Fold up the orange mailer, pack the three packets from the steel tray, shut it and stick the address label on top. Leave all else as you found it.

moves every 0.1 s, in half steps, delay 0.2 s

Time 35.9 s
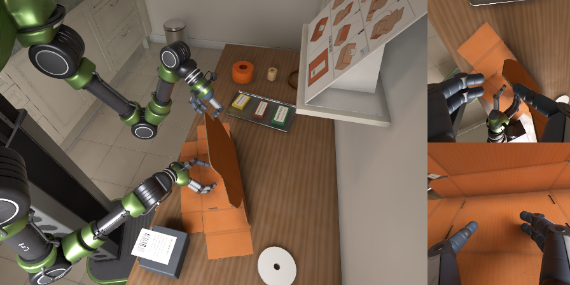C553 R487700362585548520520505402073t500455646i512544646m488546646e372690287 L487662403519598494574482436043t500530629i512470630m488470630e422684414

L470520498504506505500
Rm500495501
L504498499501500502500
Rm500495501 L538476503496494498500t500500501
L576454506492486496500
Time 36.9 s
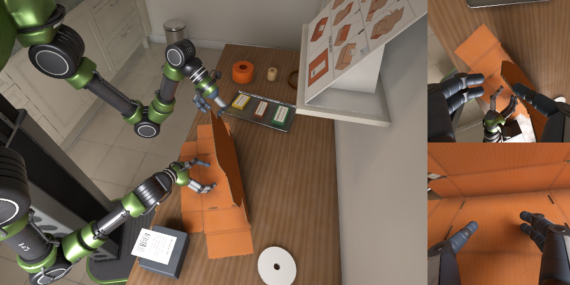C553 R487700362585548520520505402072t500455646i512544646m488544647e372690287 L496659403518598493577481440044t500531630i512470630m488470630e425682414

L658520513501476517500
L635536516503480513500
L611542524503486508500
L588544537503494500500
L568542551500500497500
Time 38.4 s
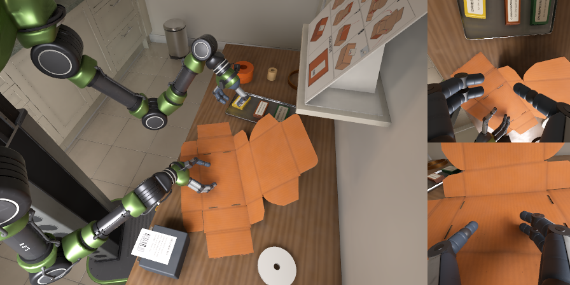C553 R487700362585548520521505402072t500455646i512544646m488543647e372690287 L508666420517598494580482442044t500531630i512470630m488470630e431678421

hold
hold
hold
hold
R497510502m500500501 L500496500
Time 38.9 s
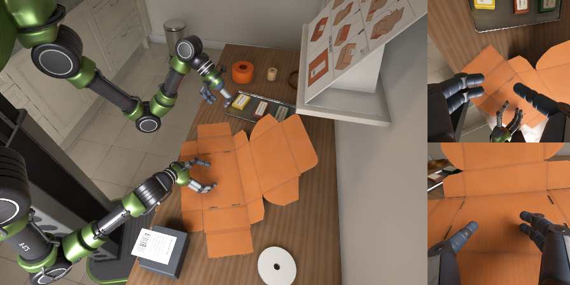C553 R487700362585548520521505402071t500455646i512544646m488543646e372690287 L498666420519598493576481437044t500531630i512470630m488470630e423683421

R497502502e498490501 L500488500e500490500
R498490501e497478500 L499478498e499480498
R497474500m500500501e497464500 L499464498e497466500
R497456500e500454500 L497452500e499454498
R497440500m500501500e501448502 L497440500e503446500
R497432500e504446502 L497434500e507442502
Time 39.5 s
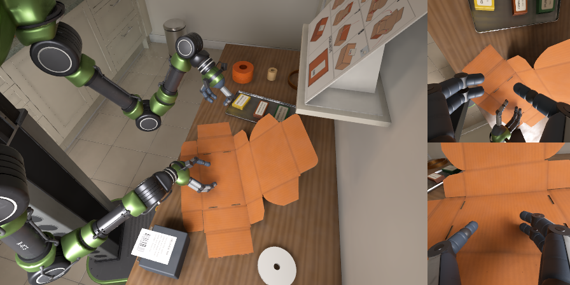C553 R487699362584550521521506402072t500455646i512544646m488544647e372687287 L498663420518598493576481438044t500531630i512470630m488470630e424680421

R498436501e504446502 L497438500e506444501
R498440501m500500499e503446500 L499442498e503446500
R498444501e501446502 L499444498e500446500
R497444500e500446500 L497444500e500446500
R497446500e500446500 L497446500e497448500
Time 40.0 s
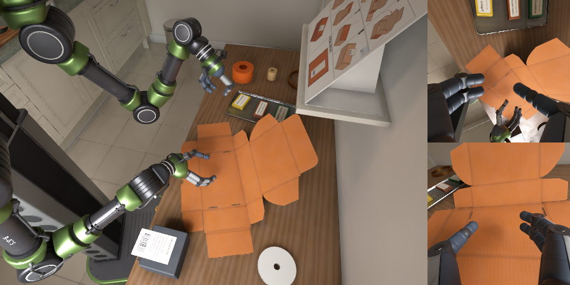C553 R487686362584550521521507402072t500455646i512544646m488544647e372676288 L498650420518598493576481438044t500531630i512470630m488470630e425668422

R499446498e500446500 L497446500e499446498
R499446498e501446502 L499444498e499446498
R499444498e501446502 L499444498e500446500
R497446500e500446500 L499446498e499446498
R497446500e500446500 L497446500e497446500
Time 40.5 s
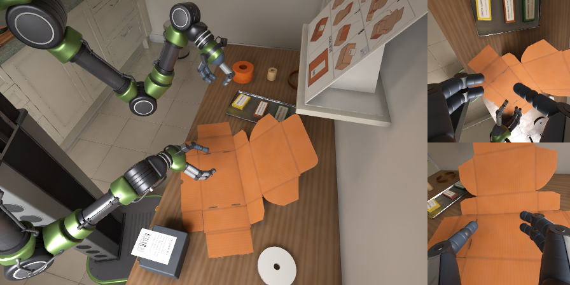C553 R487675362584550521521507402072t500455646i512544646m488544646e372665288 L498639420518598493576481438044t500531630i512470630m488470630e425657422

R497444500e500446500 L497444500e500446500
R497444500e501446502 L497444500e500446500
R499444498e501446502 L497444500e500446500
R499446498e501446502 L497446500e499446498
R499448498e501446502 L497446500e497446500
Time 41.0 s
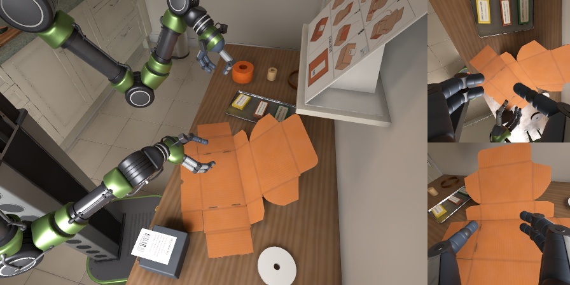C553 R487663362584550521521507402072t500455646i512544646m488544646e372654288 L498628420518598493576481437044t500531630i512470630m488470630e425645422

R497446500e500446500 L499446498e499446498
R497450500e500446500 L499448498e496448498
R497458500e499446498 L499458498e490452497
R497470500e500460500 L497470500e490464497
hold
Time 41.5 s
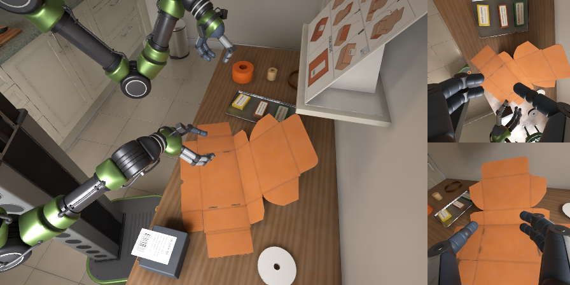C553 R487652362584550521521507402072t500455646i512544646m488544646e372642288 L498617420518598493576481438044t500531630i512470630m488470630e424634422

L497492500
hold
hold
R519536485495504519500t500501500m500499500 L470536478508516504500
R538578470489508537500i500499500 L441574457515534509500
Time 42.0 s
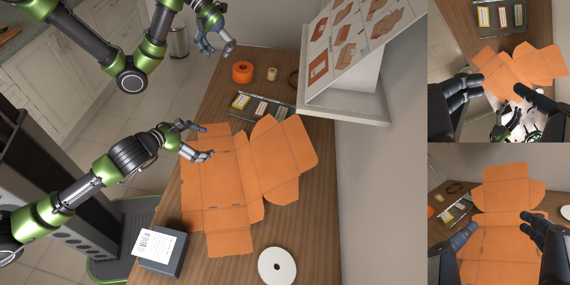C553 R487649362584550521521507402072t500455646i512544646m488544646e372637287 L498613420518598493576481437044t500531630i512470630m488470630e423630421

R553608458484512554500t500504500i500497500m500496500 L418604442520548512500
R558618454482512558500t500502497i500498497m500498497 L410612438521552514500
R560622453482512560500t500504500i500497500m500497500 L410616438520554515500
R560624453482512560500t500500497i500500497m500500497 L410616438521554517500
R558622454483512559500t500503500i500498500m500498500 L409616437521554517500
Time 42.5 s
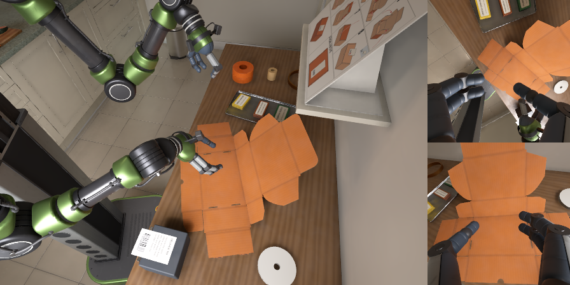C553 R494664357570570513514504401067t500457645i512542646m488541646e381639295 L487628412512599499561492421044t500531630i512470630m488470630e411635416

R555620459484512554500t500499498i500500498m500500498 L409618437521554517500
R538614470488510540500t500503500i500498500m500498500 L411618435521556514500
R521604481491506525500t500498499i500502500m500502500 L415620435520558512500
R507582492t500498499i500501499m500501499 L426622429519564511500
R500560497 L440624425515570509500
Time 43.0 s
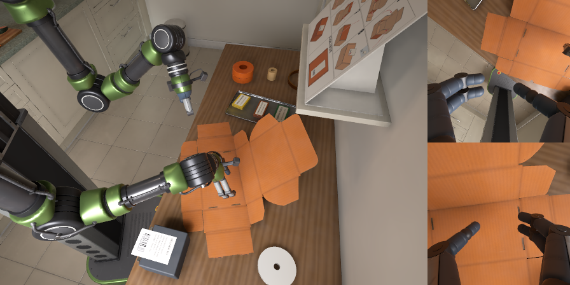C553 R506691348538593499506496400063t500459643i512540644m488540644e403640304 L469652399503599512526511404044t500531630i512470630m488470630e389640410

R499534498t500499499 L462622420511576504500
R499516498 L481620421507580502500
Rm500501500 L494618425503582500500
L505616432498582501500
L512612447495580504500
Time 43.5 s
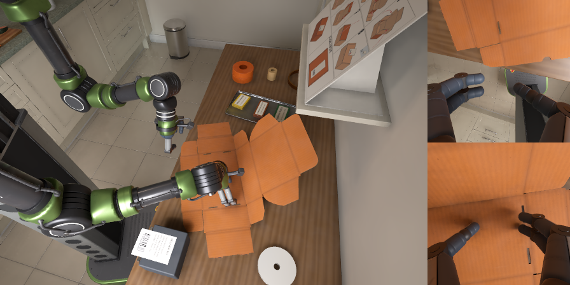C553 R506702347533594498505495400065t500458641i512541643m488540642e407639305 L458678384507597522475523406044t500531630i512470630m488470630e378640411

L516602462492576506500
Rt500499501m500501501 L514570479494554505500
hold
hold
L500502500497502500500
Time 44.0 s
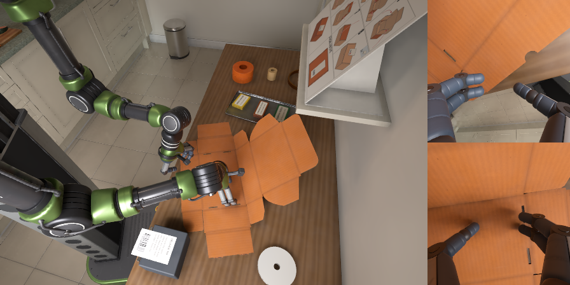C553 R507702347533594498505496400065t500458641i512541643m488541642e407639305 L460700374514598514429520432044t500531630i512470630m488470630e385640409

hold
hold
Rm500502502 L499498498500500500500
R498512497 L502506499
R498516497t500498502 L507518499
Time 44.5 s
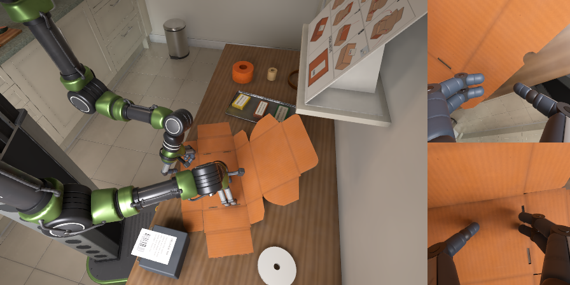C553 R507702347533594498505496400065t500458641i512541643m488541642e407639305 L461702373514598512426519435044t500531630i512470630m488470630e385640409

L514522502502500499500
L517516502
L518506501
L518502501
L514498502
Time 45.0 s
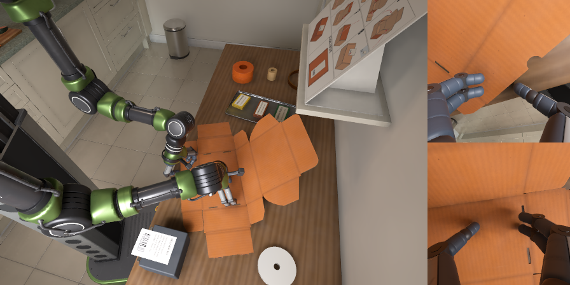C553 R506702347533594498505496400065t500458642i512541643m488541643e407639305 L463705373515598512426519435044t500531630i512470630m488470630e387640408

Rt500497500m500503501 L510494503
R499518498 L508486501
L507480499t500498499
L507480499t500497498
Lt500496498
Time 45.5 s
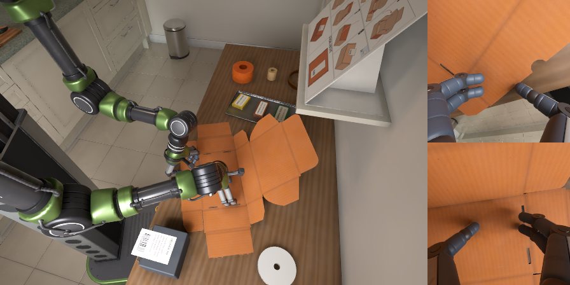C553 R506702347533594498505496400065t500458642i512541643m488541643e407639305 L464704374515598513426519436046t500534630i512470630m488470630e389640408

R498518497 L504492499
Lt500499500
Rt500496501m500503501 Lt500500501
Lt500501501
hold
hold
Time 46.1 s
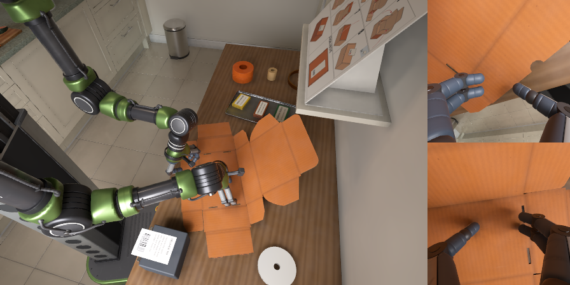C553 R507702347533594498505496400065t500458642i512541643m488541643e407639305 L465701373515598512426519435043t500531629i512470630m488470630e389640407

hold
Rm500504501 L501502502
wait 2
Rt500495501
Rm500504502
hold
L499500498
L488504497501500502500
L476508496
L480516498
Rt500495501 L492522499
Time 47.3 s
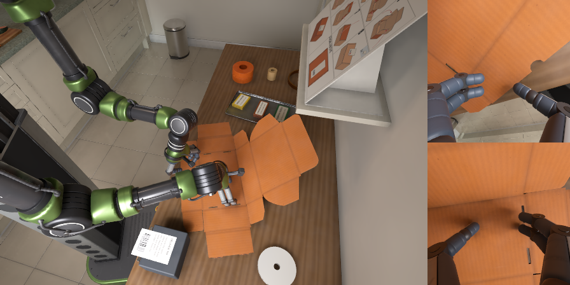C553 R507702347533594498505496400065t500458642i512541643m488541643e407639305 L465702373515598513426519435044t500531629i512470630m488470630e389640408

Rm500505502 L506520501
L514512502
L517504502
L517502502
Rm500506501 L514502502
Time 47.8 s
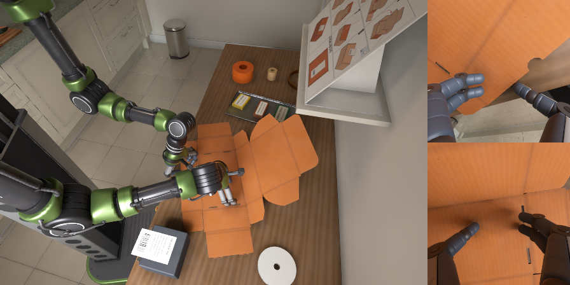C553 R507702347533594497505495400065t500458642i512541643m488540643e407639305 L463705373514598513426519435043t500531629i512470630m488470630e388640408

Rt500495501
hold
Rt500494501
Lt500497500
Rm500506501
hold
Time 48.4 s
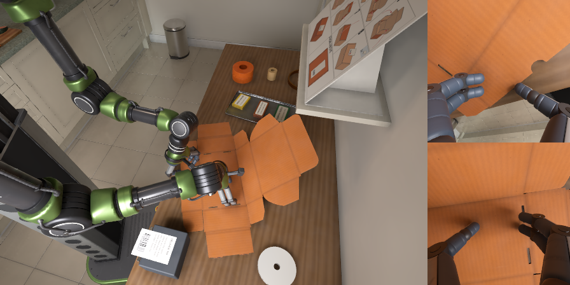C553 R507702347534594498505496400065t500458642i512541643m488541643e407639305 L464705374514598513426519436046t500533629i512470630m488470630e390640407

L510500500t500496500
L510496500
L510492500
L510486500t500495500
Rt500493500 L509480498
Rm500506501 L509482498t500494499
L509486498
hold
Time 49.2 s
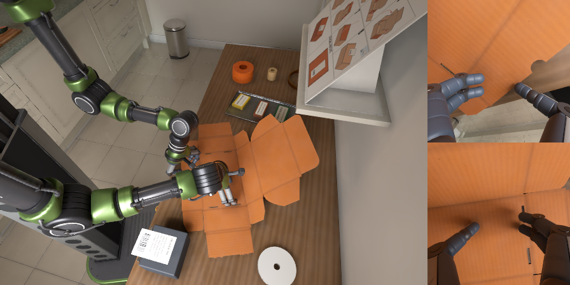C553 R507702347534594498505496400066t500458642i512541643m488541643e407639305 L465703374514598513426519436046t500533631i512470630m488470630e390640407

Rt500494501m500507501 Lt500494498
hold
Lt500494497
L507494499499496498500t500494497
L511478501502488496500t500494497
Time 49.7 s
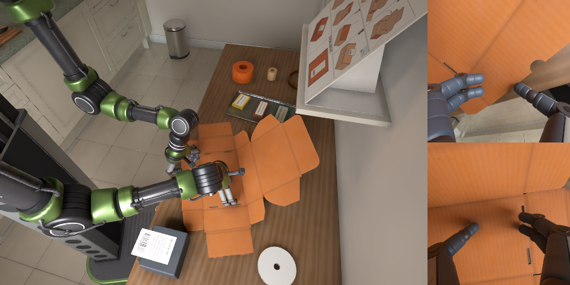C553 R507702347534594497505495400066t500457641i512541643m488541643e407639305 L465702374514598513426519436045t500532631i512470630m488470630e390640407

Rt500495501 L515458503505476493500
L525440506508464491500
L538430506511456489500
L555432508511452489500
L569440509513452490500
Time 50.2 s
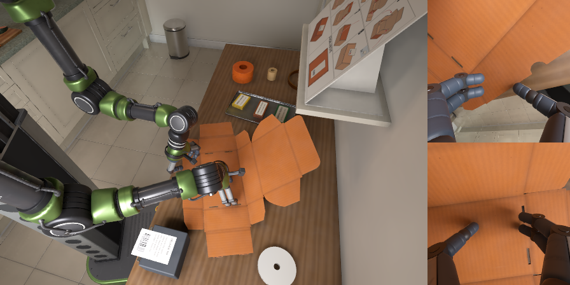C553 R507702347534594498504496400067t500457642i512541643m488541643e407639305 L466697375515597517433523429043t500531629i512470630m488470630e389640407

L580460511506460495500
Rt500496501 L587482513497472500500
L588504515491482502500t500498500
Rt500497501m500507502 L584522513488486504500
L571536513488486504500
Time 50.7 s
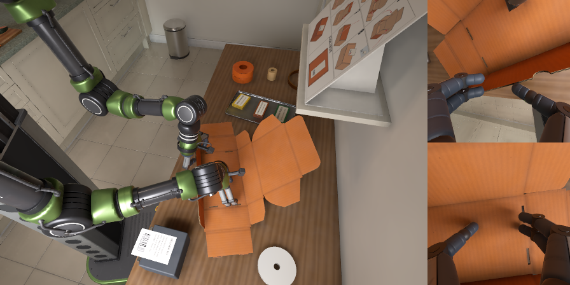C553 R507702347534594498504496400067t500456642i512541643m488541643e407639305 L479686377513596527457530415041t500528628i512470630m488470630e399638404

Rt500497500 L557542511488484504500t500500501
L537534509t500501501
Rt500498500 L517514505496492501500
L495474507t500501501
L479442512499496498500t500505503i500496502m500496502
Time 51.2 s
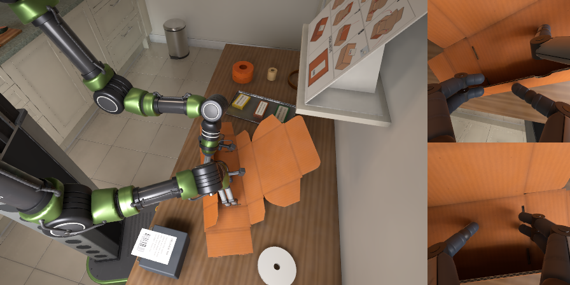C553 R507702347534594497504496400067t500457642i512541643m488541643e407639305 L493693379507598520465521409041t500528629i512470630m488470630e411635403

L462432530497488500500t500506503
L447444549494478502500t500506503i500497502m500497502
Rm500506501 L440460563491472502500t500507507i500495506m500495506
Rt500498501 L439472568491468502500t500504505
L441476567491468502500t500505508i500494509m500494509
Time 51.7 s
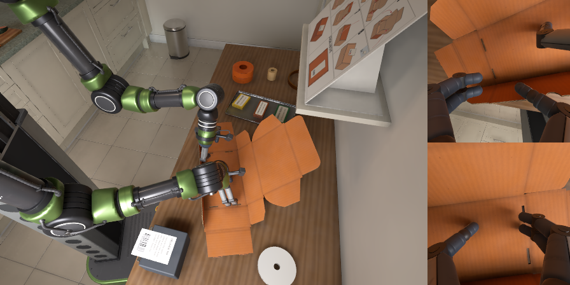C553 R507702347534594497504495400067t500457642i512541643m488542643e407639305 L488684383505598518471519406051t500535632i512467632m488467632e406637406

Rt500499501 L444480567491468502500t500503504i500496505m500496505
L445482566490468503500t500505508i500494508m500494508
Rm500505501 L446486563490470503500t500503505i500497505m500497505
L448492557490472500500t500507504i500493504m500493504
L450498550490472500500t500504501i500497501m500497501
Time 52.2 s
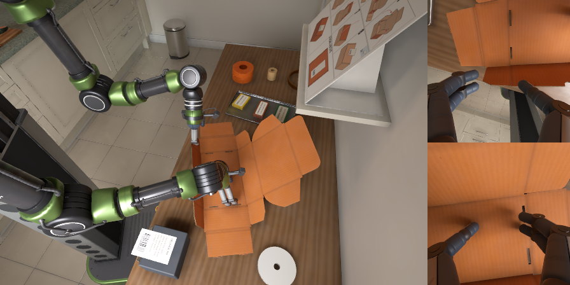C553 R507702347534594497504496400067t500458642i512541643m488542643e407639305 L476679397501599511493511401067t500542641i512458643m488458643e393640410

L453504547492474499500t500508501i500493501m500493501
Rm500504501 L455506543492474499500t500503500i500497500m500497500
L457510542492474499500t500508500i500492500m500492500
L455512540492476499500t500504500i500496500m500496500
L460526539492476499500t500508500i500492500m500492500
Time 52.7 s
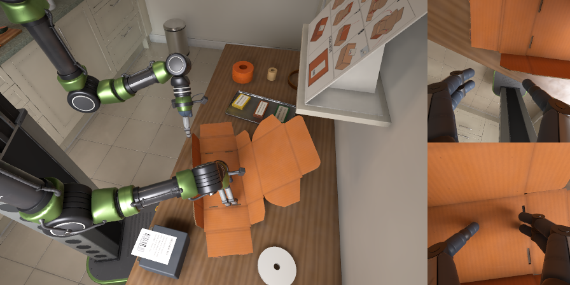C553 R507702347534594497505496400067t500458642i512541643m488542643e407639305 L466679408500600504513504401084t500551646i512450647m488450647e381640410

L469542538492478499500t500506500i500494500m500494500
Rm500503501 L489570524494484499500
L509586511497490500500
Rt500499500 L514572502
L510540500
